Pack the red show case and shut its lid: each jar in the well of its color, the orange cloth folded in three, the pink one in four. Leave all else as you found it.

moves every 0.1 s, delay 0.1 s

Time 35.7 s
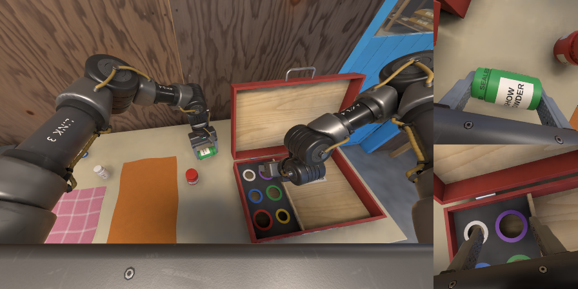C555 R552643325491586550599501516070e601549323 L488658349513596476405505470082e442555329 E500554

L492500508502520500500e511502499
L491500508502520501500e512502498
L491500507501519501500e513504499
L492500508501520501500e514505497
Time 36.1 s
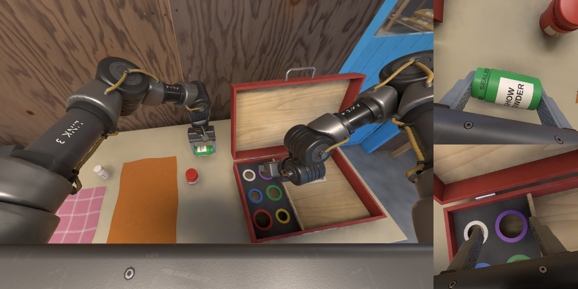C555 R552643325491586550599501516070e602549323 L485658353505597476400505498082e447556329 E500554

L492501508501520501500e512507497
L491500509502520501500e511506498
L491500508502520500500e508507499
L492500509502520500500e510504499
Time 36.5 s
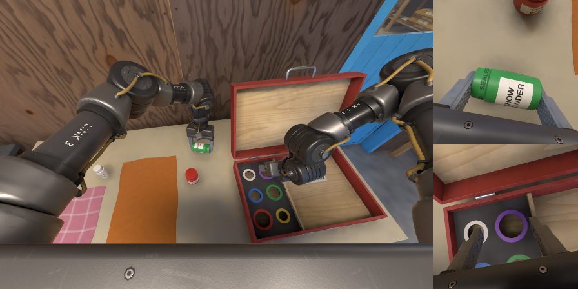C555 R552642325491586549599501516070e601548323 L481658356498597476403504523082e450558328 E500554

L492501508501520501500e511503497
L492500509501520501500e511502498
L492500509501520501500e508501497
L492500508502519501500e505501500
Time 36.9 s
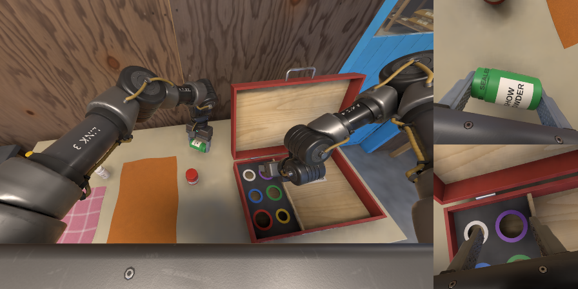C555 R552643325491586550599501516070e602549323 L478658359491598480413502550082e454560327 E500554

L492501508502519501500e503502499
L493502508501518500500e503504499
L495507506501514500500e503508499
L496511505501509500500e504511498
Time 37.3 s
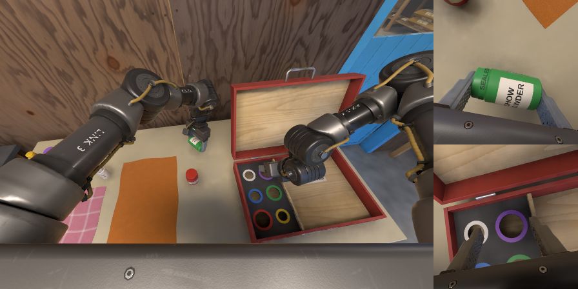C555 R552643325491586550599501516070e602549323 L475660363485598485432501573082e456562327 E500554

L498514502501505500500e505514498
L499515501e506514497
L500511500e505510498
L500507500e504506499
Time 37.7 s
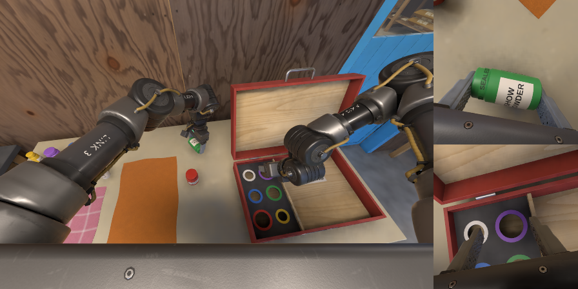C555 R552643325491586550599501516070e602549323 L474666364484598487437500577082e458568325 E500554

L500502500e502502500
Le501501501
hold
hold
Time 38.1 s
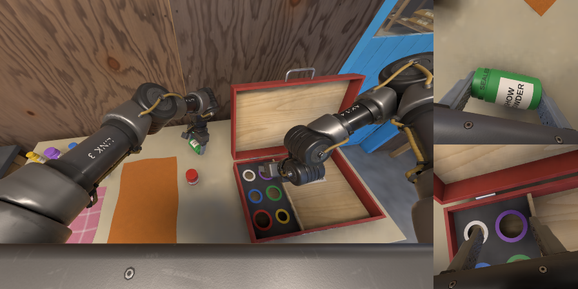C555 R552643325491586550599501516070e602550323 L474667364484598487437500577082e459568325 E500554

hold
L500500500500500500525
hold
hold
hold
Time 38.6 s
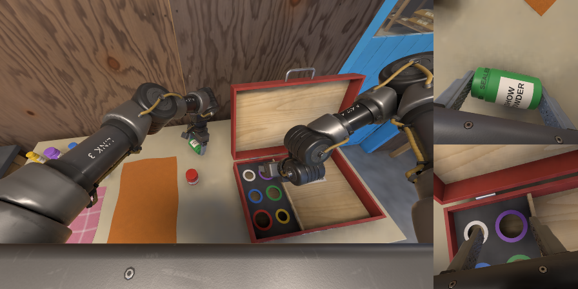C555 R552643325491586550599501516070e602549323 L474667364484598487437500577103e459568325 E500554

hold
hold
L500499500
L499497500
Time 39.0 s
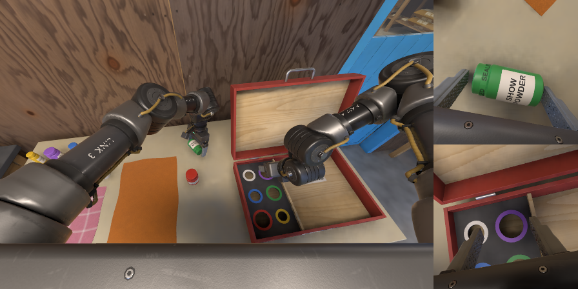C555 R552643325491586550599501516070e602549323 L474667364484598487437500577107e459568325 E500554

R499500500 L497490499
R498500500 L495480499
R490499500501498500500 L492471499500499500500
R477497499502496501500 L488466497499498500500
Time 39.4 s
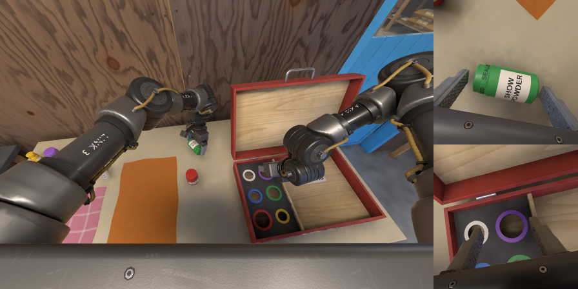C555 R552643325491586550599501516070e599549324 L473661364484598487437500577107e453561327 E500554

R462496499504494501500 L480469493499496500500
R449495500506493502500e418493518 L470476489498493501500
R441494500507492503500e410492512 L459484485498489501500
R439494500506491503500e412485504 L452491482497486501500
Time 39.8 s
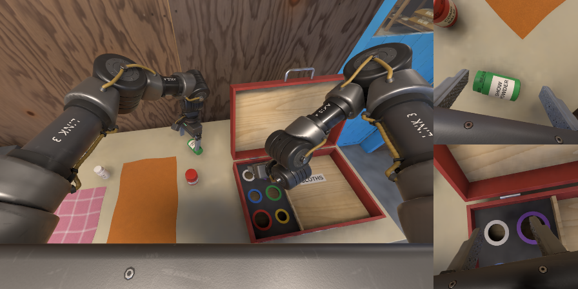C555 R535642325484583554597502525070e570547330 L463650361484598485431500572107e437552330 E500554

R440494499506491503500e416484496 L448495479497484501500e443493498
R442494499507491503500e429490490 L448496479497483501500
R443494501507491503500 L447495479497483501460
R447499504507491503500 L447497478497483501460e449490488
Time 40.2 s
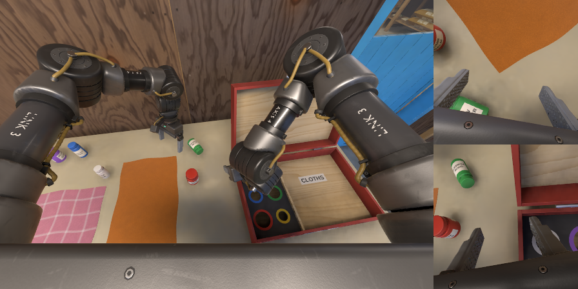C555 R511639325474577559593503538070e542543327 L443647353487597478416501555107e414549327 E500554

R452503511506491503500e506520502 L446497479497483501460e452489485
R460508518506491503500e537535509 L448497479497484501470
R471512525506491503500e554534510 L452497481497485501500
R480515528506492503500e550526506 L457497483497486501500
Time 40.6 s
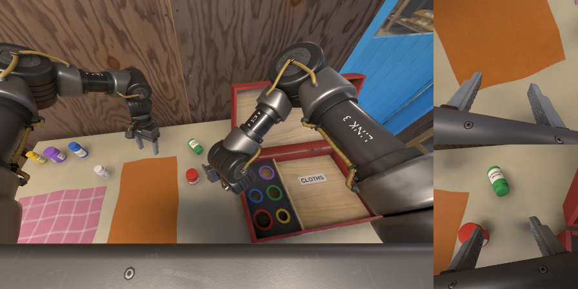C555 R492641330464570561587502549070e551553329 L421646344492596472406502534061e394546320 E500554

R485515531506493503500e542519504 L459497484497487501500
R487518535505492503500e536522499 L456497483497486501500
R488521540506491503500e531526498 L451497481497485501500
R492519538506492503500e523527496 L448497480497484501500
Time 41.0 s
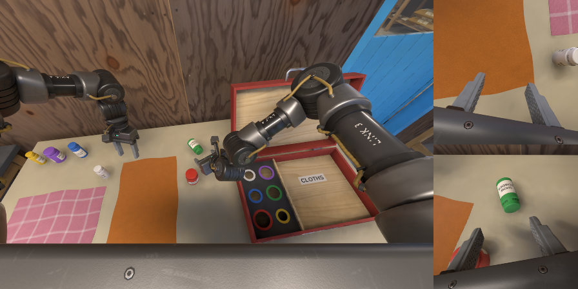C555 R485648344455564562582501558070e564563329 L402645337497594467401502514061e380545312 E500554

R495515531505494503500e517526495 L447497480497484501500
R497509519e512518496 L453496481498485501500
R500505508501498501500e509513497 L459497483498487501500
L469498487498490501500
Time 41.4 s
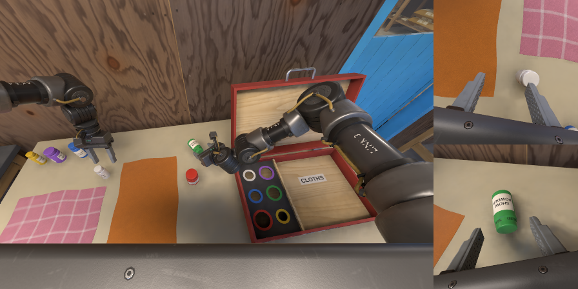C555 R482654354449560562577500563070e569571328 L382643329504593464400501492061e368545302 E500554

R502500501 L481498493499494501500
L491499497
R501500501
L500500500500500500500
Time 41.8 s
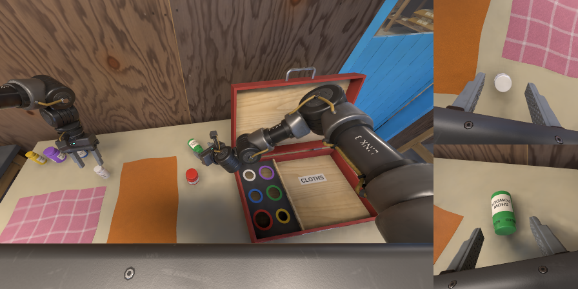C555 R482654355449560562577500564070e570571328 L375643326506593463401500484061e366545300 E500554

hold
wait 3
R501501500
hold
hold
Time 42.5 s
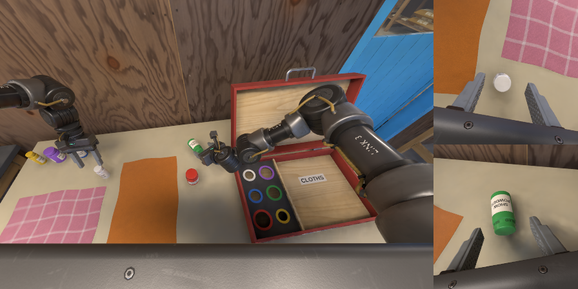C555 R482654355449560562577500564070e570571328 L375643326506593463401500484061e366545300 E500554

hold
R497503501
R494507504501500500500e498513497
R489512508501500501500e498523494
R487516511e496528492
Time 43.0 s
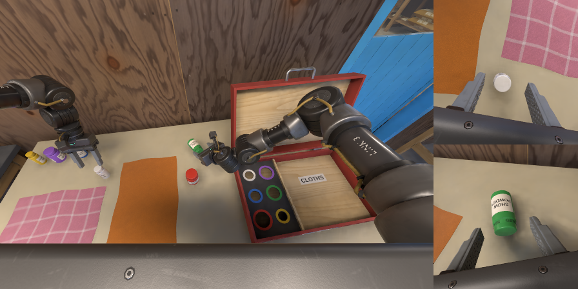C555 R481656356449559562577500564070e569576326 L375643326506593463401500484061e366545300 E500554

R486517512e495527491
R488516512
R491512509
R494508506
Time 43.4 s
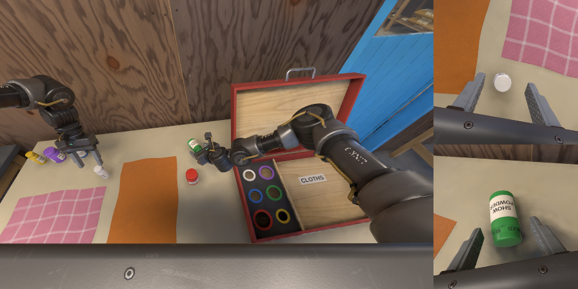C555 R475663361448559562577500564070e566585324 L375643326506593463401500484061e366545300 E500554

R497504503
hold
R500500500
R501500500500500500460
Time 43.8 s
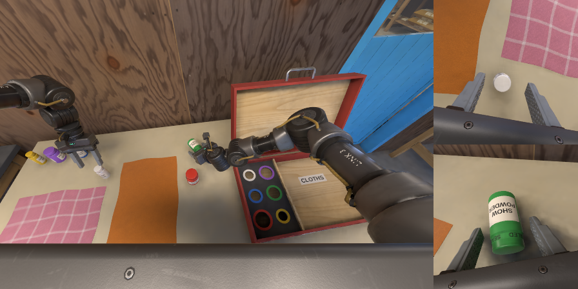C555 R474665362448559562577500564070e564585323 L375643326506593463401500484061e366545300 E500554

R500500500500500500460
R500500500500500500460
R500500500500500500460
R501500500500500500490
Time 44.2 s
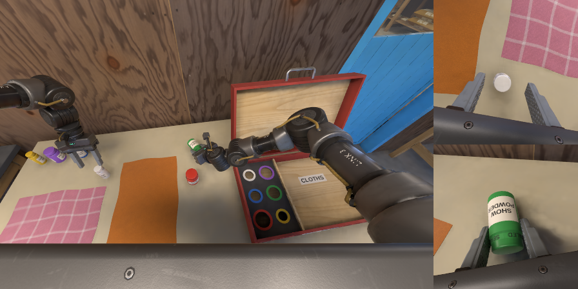C555 R474665362448559562577500564043e565585323 L375643326506593463401500484061e366545300 E500554

R501500500500500500490
R500500500500500500490
R500498499
R501493498
R504483496
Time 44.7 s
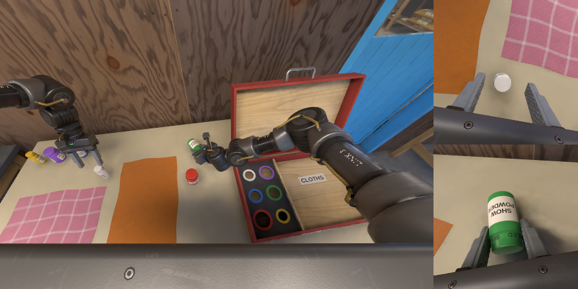C555 R474664362448559562577500564043e565585323 L375643326506593463401500484061e366545300 E500554

R506474494499500499500
R511469490497500498500
R515468485494500496500
R520473481490501493500
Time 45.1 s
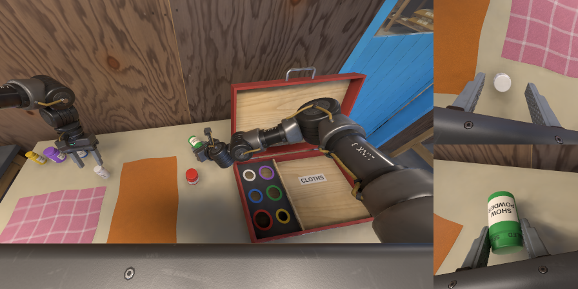C555 R479652358450563560577501564043e572577326 L375643326506593463401500484061e366545300 E500554

R523476477487501491500e510472506
R527480475485502490500e505468507
R530482474484502489500e499465506
R531483473483502488500
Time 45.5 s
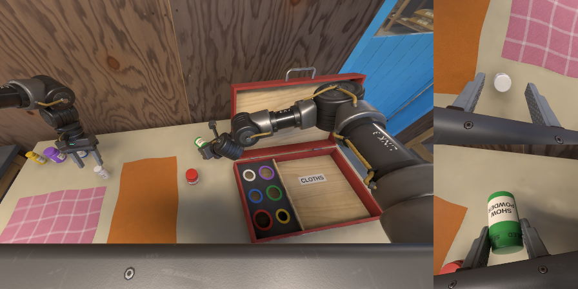C555 R489644348460579547578503562043e575564329 L375643326506593463401500484061e366545300 E500554

R532484473483502487500
R534487473483502487500
R535490474483502487500
R537493474482502487500
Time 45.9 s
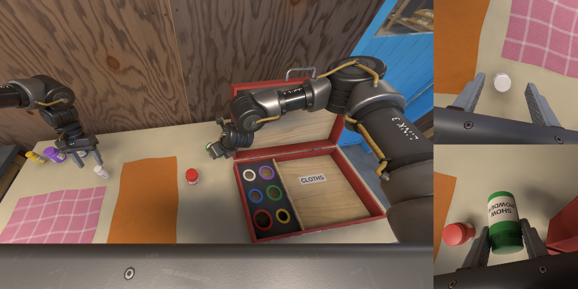C555 R503638337476593528580503559043e576552330 L375643326506593463401500484061e366545300 E500554

R538495474482502488500
R540497474482502488500
R541499474483502488500e509483498
R540499475483502488500e506478498
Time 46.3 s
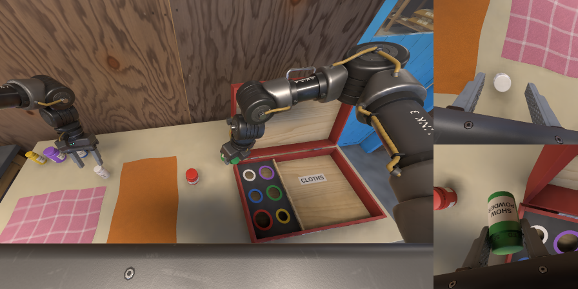C555 R518636327492600505582503557043e580545329 L375643326506593463401500484061e366545300 E500554

R540499475483502488500e507481498
R540498475482502488500e504483497
R541498474482502488500e503486497
R540497475483502488500
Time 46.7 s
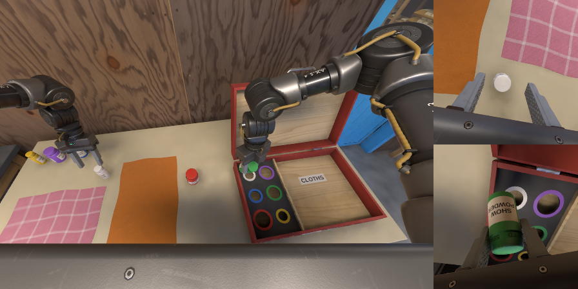C555 R535635317509598481584503553043e582538328 L375642326506593463401500484061e366545300 E500554

R540497475483502488500
R539497475483502488500e501495499
R538498476483502489500e497494499
R531503481486501491500
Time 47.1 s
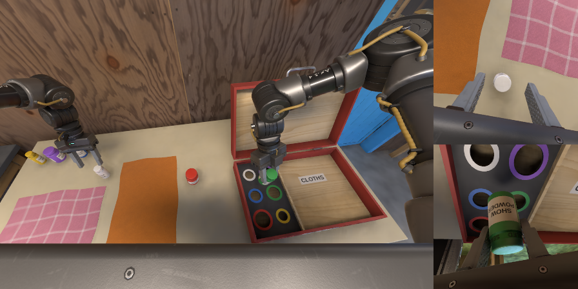C555 R551634307523588459586501551043e584536327 L375642326506593463401500484061e366545300 E500554

R524510485489501493500
R515517491494501495500
R508520496497500497500
R502518498
